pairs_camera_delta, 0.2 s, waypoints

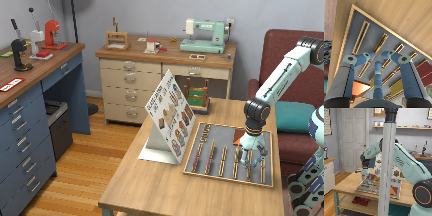R 355 226 1392, 1 88 48, -97 -12 22, 21, tips 0 -19 147, 16 9 147, -16 9 147. Base. Camera 1780, 0 -88 -48

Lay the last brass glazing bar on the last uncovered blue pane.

position x=+1 y=+5 z=-1 rotation rx=-0.3 ry=+0.0 rz=+0.1 grip=+1 thumb thumb_x=+0 thumb_y=+0 thumb_z=+0 index index_x=+0 index_y=+0 index_z=+0 middle middle_x=+0 middle_y=+0 middle_z=+1 | base forward=+0 left=+0 turn_left=+0.0
